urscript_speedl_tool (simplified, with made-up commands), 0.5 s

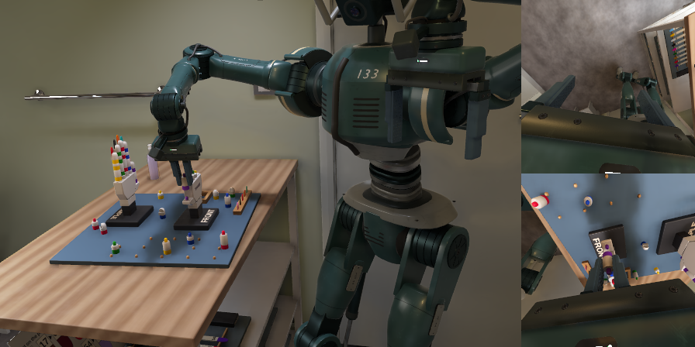R -221 397 1171, 4 96 27, -99 0 16, 16. L 215 179 627, 0 100 0, -58 0 81, 110. Base. Camera 552, -2 32 95, 100 7 0

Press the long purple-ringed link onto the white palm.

right: speedl(in_tool([0.014, 0.002, 0.048, 0.01, 0.01, 0.00]), a=5)
right: rq_move(255)
left: speedl(in_tool([0.000, 0.000, 0.000, 0.00, 0.00, 0.00]), a=5)
left: rq_move(0)
set_base([0.000, 0.000, 0.000])
